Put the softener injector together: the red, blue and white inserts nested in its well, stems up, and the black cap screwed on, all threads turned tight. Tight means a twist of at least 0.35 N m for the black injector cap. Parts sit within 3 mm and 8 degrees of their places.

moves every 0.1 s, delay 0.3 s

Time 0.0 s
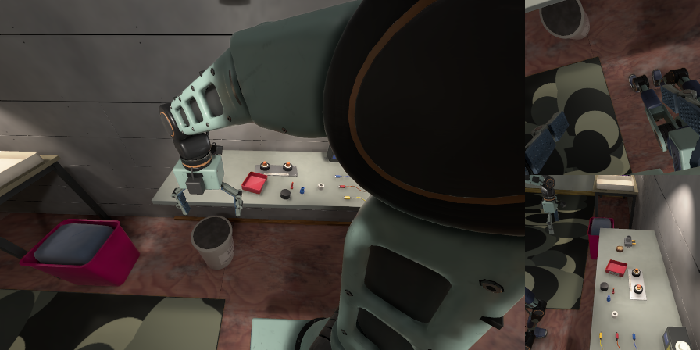C541 R460604330500600501600500496138e517506269

hold
B503502500
B509506500
B518511500
B528517500
B536523501
B544527501
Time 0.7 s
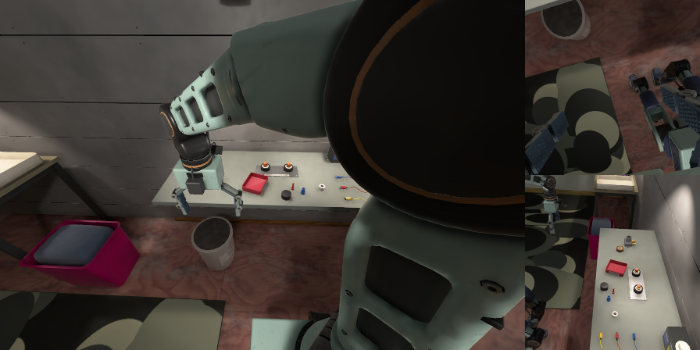C540 R460604330500600501600500496138e517506269

B549530501
B551532501
B554534501
B556535500
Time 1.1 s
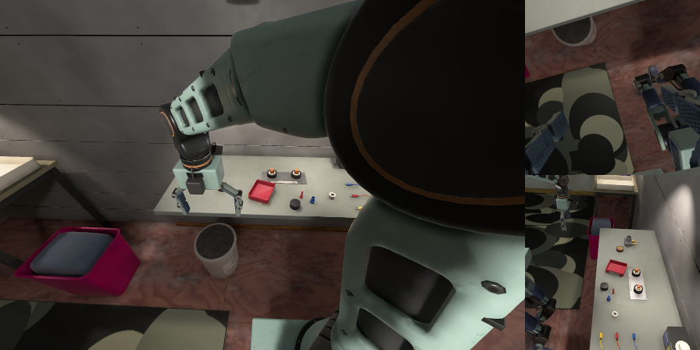C541 R460604330500600501600500496138e517506269

B555535500
B553533501
B550531501
B544527501
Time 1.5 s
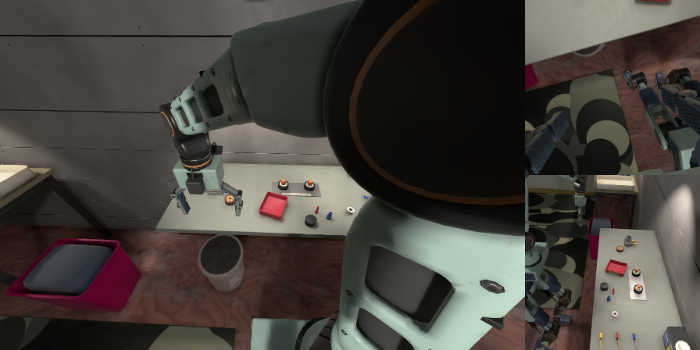C541 R460604330500600501600500496138e517506269

B538524500
B530519500
B520513500
B511507501
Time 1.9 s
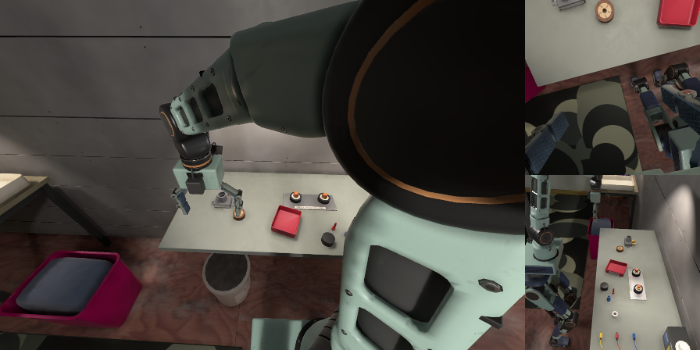C541 R460604330500600501600500496138e518506267

hold
hold
hold
hold
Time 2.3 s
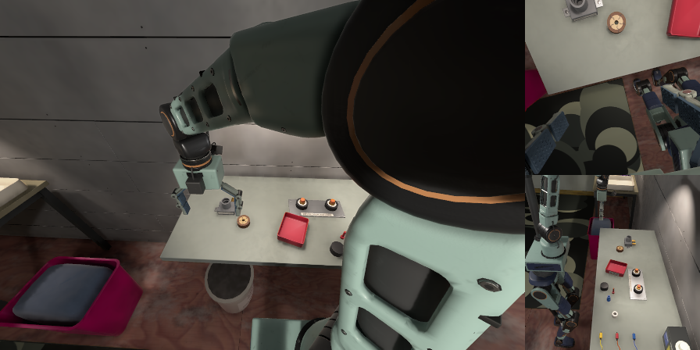C541 R460604330500600500600500496138e517506269

hold
R507502501500501500460
R517504503500502500460
R531508505500503500460
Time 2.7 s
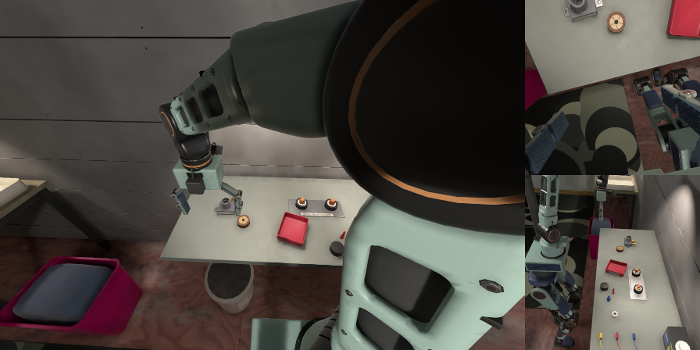C541 R460604330500600501600500496138e517506269

R541511506500504500460
R547512507500504500460
R550513508500505500460
R551514509500505500467
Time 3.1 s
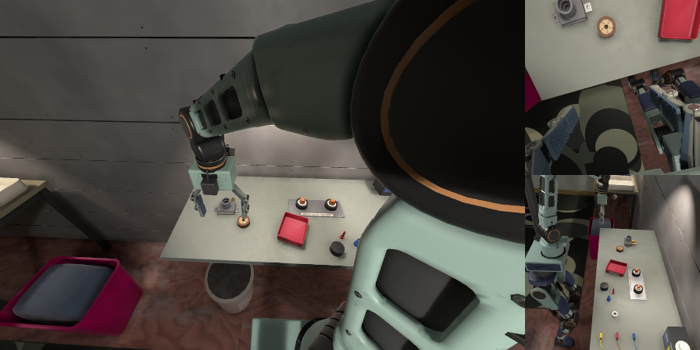C541 R472608332500600501600500491098e521505266

R551513508500505499500
R549512508500505499500
R549513508500505499500
R550514508500505499500
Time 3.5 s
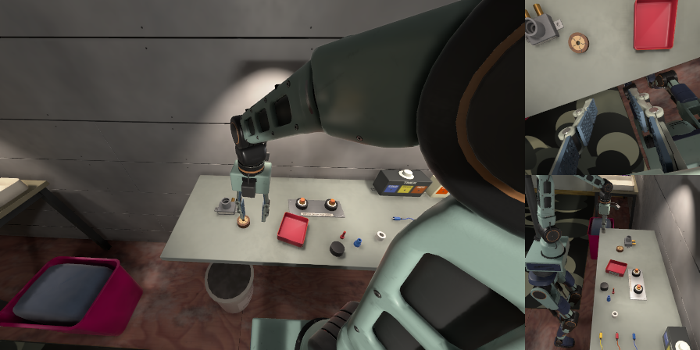C541 R495613335499600501599501484051e526504263

R551513508500505499500
R550513509500505499500
R549513508500505499500
R549513508500504499500
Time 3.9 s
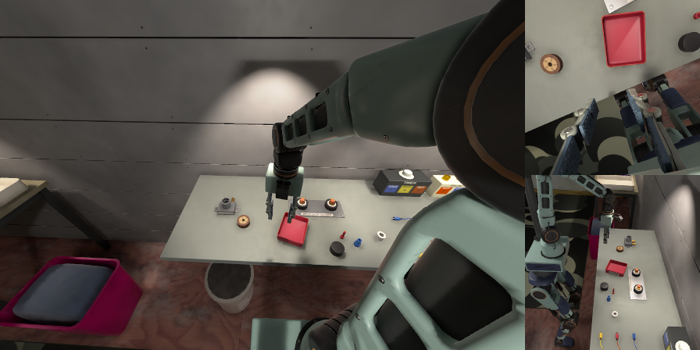C541 R514619338500600500597500477051e528504263

R549513508500504500500
R550513509501505500500
R550513509500505499500
R549513509500505499500
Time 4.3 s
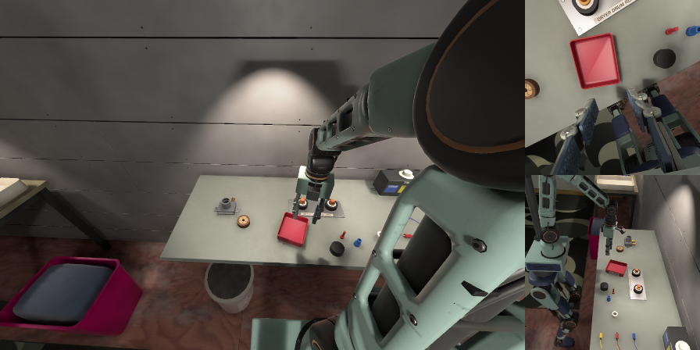C541 R539625342499600500595501470051e529505270

R549515509500505499500
R549518508501506499500
R547522508501506499500
R540528507500506499500
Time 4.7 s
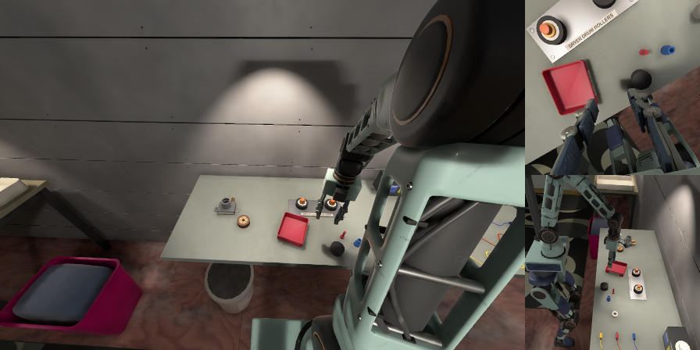C541 R561631345499600499593500463051e532508282

R532532505500505499500
R517527503501504499500
R506520501
R501510500
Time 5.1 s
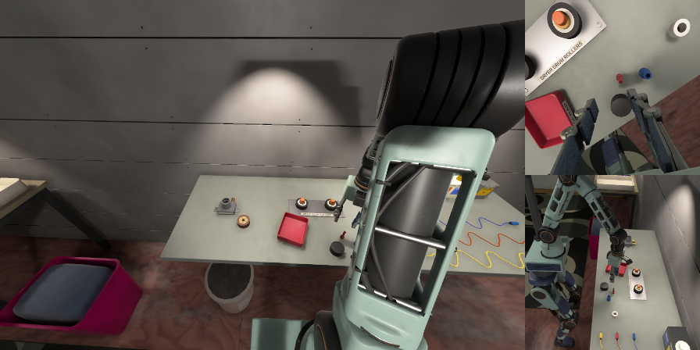C541 R579643348500600499589500455051e538514296

hold
hold
hold
R500505499500500500476
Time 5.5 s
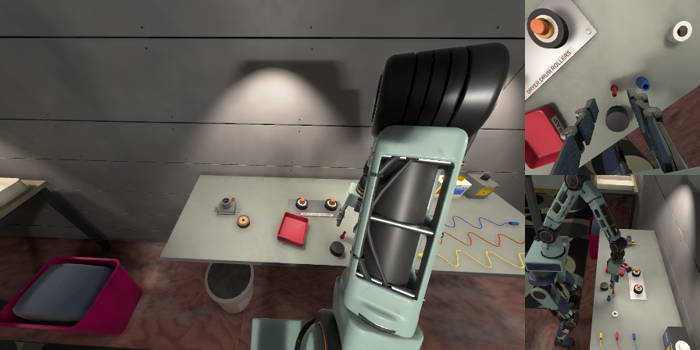C541 R581649348500600500588500453051e540517300

R501510499
R501515499
R501517499
R501516498
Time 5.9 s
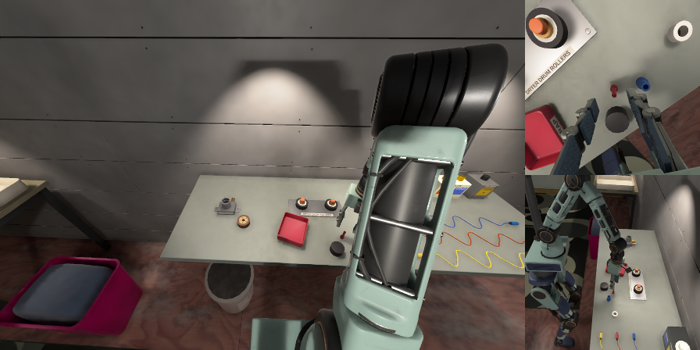C541 R581650348500600500588500453045e540517300

R501512499
R500506500
hold
hold
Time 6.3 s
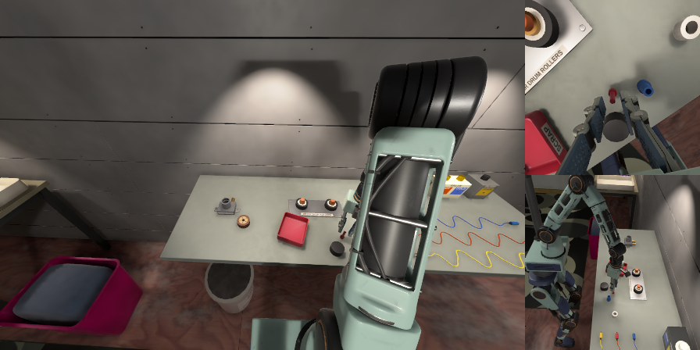C541 R581657347500600500588500453027e542520304

R500499500500501500474
hold
R500500500500500500500
hold
hold
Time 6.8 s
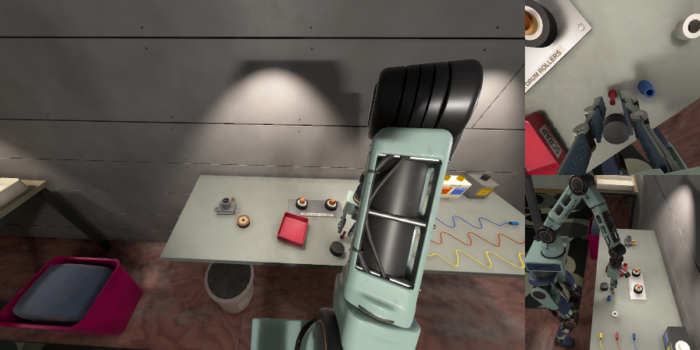C541 R581658347500600500588500453026e543520305

hold
hold
hold
hold
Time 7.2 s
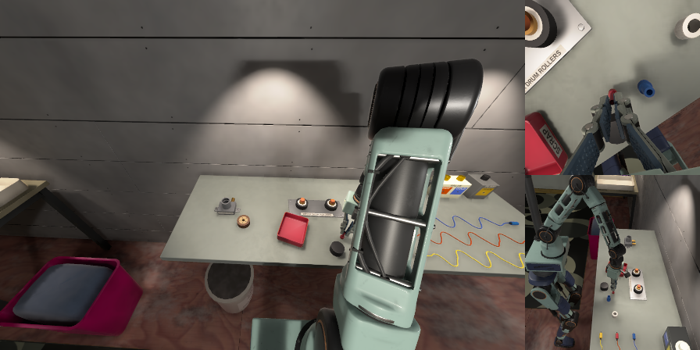C541 R581658347500600500588500453008e543520305

hold
R500492500500498500500
R499481501500496500500
R493468502500493500500
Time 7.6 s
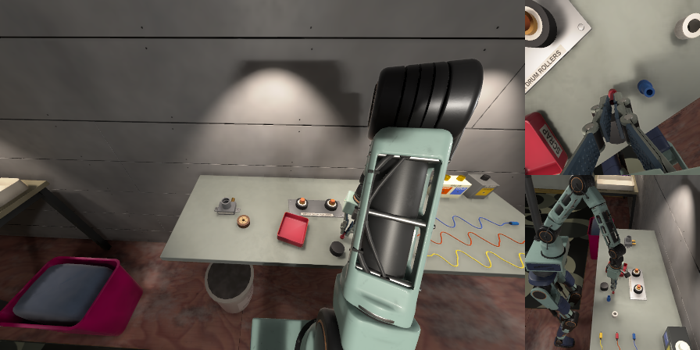C541 R581658347500600500588500453007e543520305

R484459505500490500500
R472460508500488500500
R462467511499488500500
R455475513499488500500
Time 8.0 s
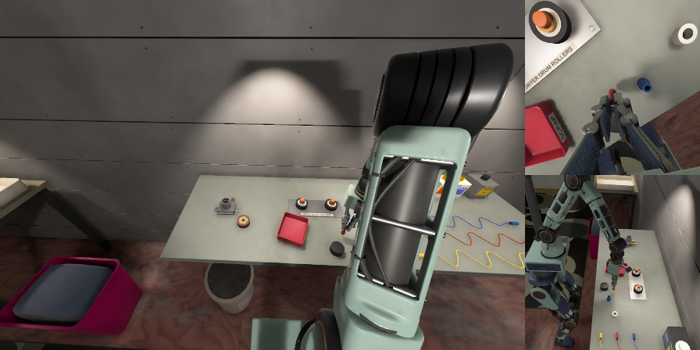C541 R578645348500600501592500462007e539515297

R451481515499488501500
R448487515500488501500
R448491516500488500500
R447493515500489500500
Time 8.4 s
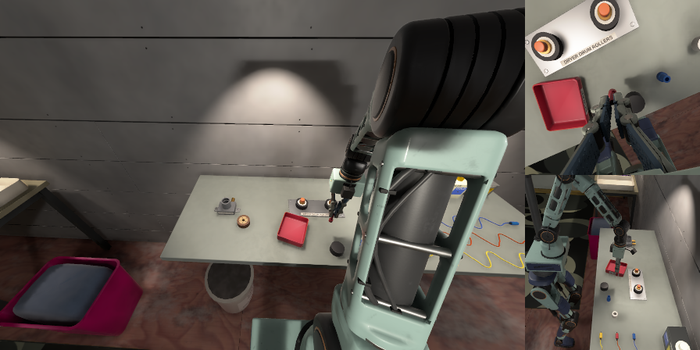C541 R559633354501600500598499479007e532510289

R447495516500490501500
R449497515500490501500
R448499516500490501500
R448500515500491501500
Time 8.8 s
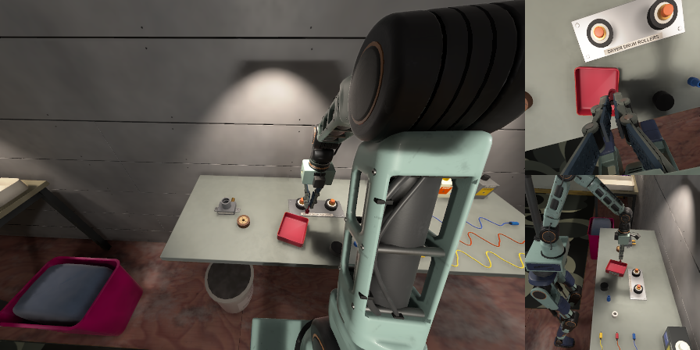C541 R536629361501600500600499496007e526510289

R449500515500491501500
R449500516501490501500
R448500515500490500500
R448500515500491500500
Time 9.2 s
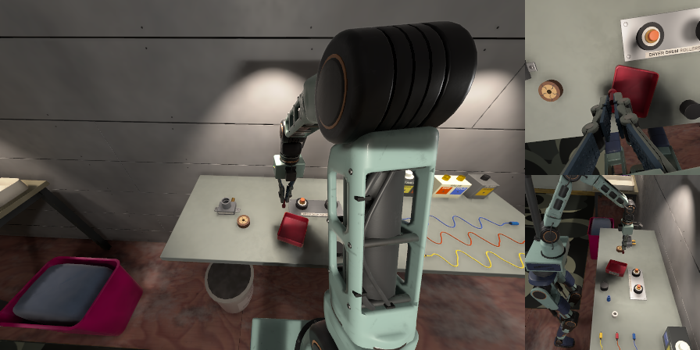C541 R516629367500600499600500509007e521512292

R447500516501491501500
R447501516501490501500
R448500515500490501500
R449500515500491501500
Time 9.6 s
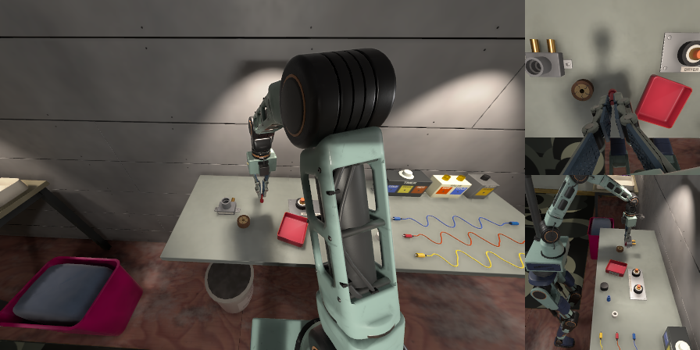C541 R490629375501600500597499525007e512519301

R449501516501491501500
R451505515501490500500
R455508514501491500500
R470512509500493501500
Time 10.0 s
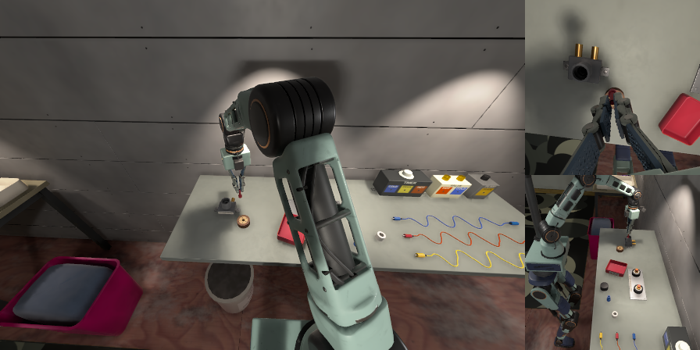C541 R470629382500600499593500537007e504525307

R486514504500495501500
R497510502501497501500
hold
hold
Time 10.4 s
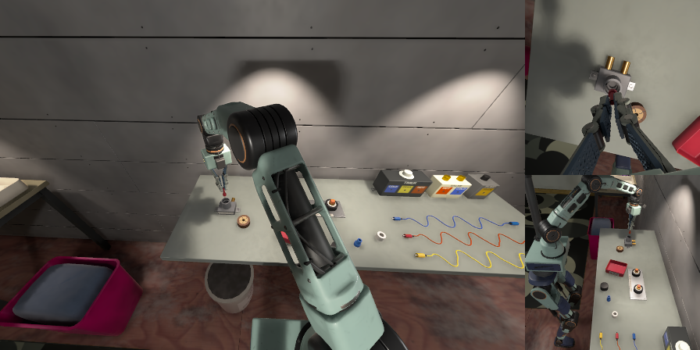C541 R454633387501600499587500549007e495536314

hold
R501504499
R502508497
R503512497
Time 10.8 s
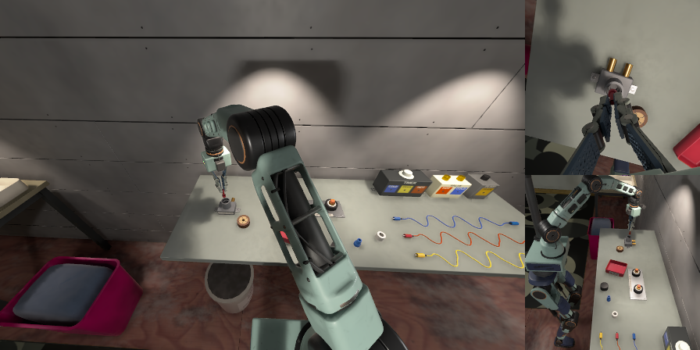C541 R453635387500600500586500550007e495537315

R503513498
R501512499
R500509499
R500505499
